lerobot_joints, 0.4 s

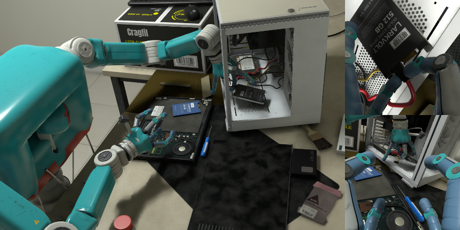R joints 64 23 -79 111 144 33 32, 389 166 140, 38 92 5, 82 -31 -48, 84, tips 0 -53 123, 45 0 123, 0 45 123, -45 0 123. L joints 35 58 -4 97 53 -99 109, 534 473 82, 34 7 -94, 4 -100 -5, 9, tips 0 11 110, 75 0 122, 0 -11 110, -85 0 118. Torso joints 276. Camera 906 -751 936, -37 72 -59, 92 36 -14
{"right_j1.pos": 64.4, "right_j2.pos": 22.7, "right_j3.pos": -79.1, "right_j4.pos": 111.4, "right_j5.pos": 143.8, "right_j6.pos": 32.6, "right_j7.pos": 32.4, "right_grip.pos": 67, "right_thumb_x.pos": 0.0, "right_thumb_y.pos": -52.5, "right_thumb_z.pos": 122.9, "right_index_x.pos": 45.2, "right_index_y.pos": 0.0, "right_index_z.pos": 123.1, "right_middle_x.pos": 0.0, "right_middle_y.pos": 45.1, "right_middle_z.pos": 123.1, "right_ring_x.pos": -45.2, "right_ring_y.pos": 0.0, "right_ring_z.pos": 123.1, "left_j1.pos": 35.5, "left_j2.pos": 57.9, "left_j3.pos": -4.3, "left_j4.pos": 97.2, "left_j5.pos": 53.4, "left_j6.pos": -98.9, "left_j7.pos": 109.2, "left_grip.pos": 7, "left_thumb_x.pos": 0.0, "left_thumb_y.pos": 11.4, "left_thumb_z.pos": 110.3, "left_index_x.pos": 75.1, "left_index_y.pos": 0.0, "left_index_z.pos": 122.2, "left_middle_x.pos": 0.0, "left_middle_y.pos": -11.2, "left_middle_z.pos": 110.3, "left_ring_x.pos": -84.6, "left_ring_y.pos": 0.0, "left_ring_z.pos": 117.8, "t1.pos": 275.8}

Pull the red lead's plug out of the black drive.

{"right_j1.pos": 64.0, "right_j2.pos": 20.4, "right_j3.pos": -79.0, "right_j4.pos": 108.4, "right_j5.pos": 142.8, "right_j6.pos": 31.7, "right_j7.pos": 32.8, "right_grip.pos": 44, "right_thumb_x.pos": 0.0, "right_thumb_y.pos": -37.4, "right_thumb_z.pos": 123.0, "right_index_x.pos": 30.4, "right_index_y.pos": 0.0, "right_index_z.pos": 123.1, "right_middle_x.pos": 0.0, "right_middle_y.pos": 30.4, "right_middle_z.pos": 123.1, "right_ring_x.pos": -30.4, "right_ring_y.pos": 0.0, "right_ring_z.pos": 123.1, "left_j1.pos": 31.7, "left_j2.pos": 60.7, "left_j3.pos": -2.2, "left_j4.pos": 99.6, "left_j5.pos": 58.3, "left_j6.pos": -95.5, "left_j7.pos": 95.5, "left_grip.pos": 0, "left_thumb_x.pos": 0.0, "left_thumb_y.pos": -1.0, "left_thumb_z.pos": 99.7, "left_index_x.pos": 75.7, "left_index_y.pos": 0.0, "left_index_z.pos": 121.4, "left_middle_x.pos": 0.0, "left_middle_y.pos": 8.5, "left_middle_z.pos": 93.6, "left_ring_x.pos": -84.3, "left_ring_y.pos": 0.0, "left_ring_z.pos": 117.4, "t1.pos": 275.8}
